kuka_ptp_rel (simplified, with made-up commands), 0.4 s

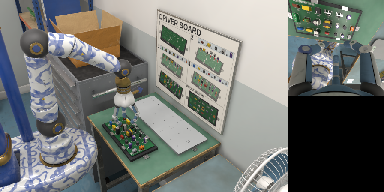R joints -24 -4 -26 127 -3 56 99, 365 -19 155, 0 -1 -100, -16 -99 1, 47, tips 0 -31 147, 28 16 147, -27 16 147. Torso joints 468. Base. Camera 92 -901 879, 32 77 -55, 92 -38 -1

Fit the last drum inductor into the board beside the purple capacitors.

PTP_REL {A1 0.07, A2 -0.44, A3 0.15, A4 -0.18, A5 -0.19, A6 0.56, A7 0.16}
GRIP(47.1)
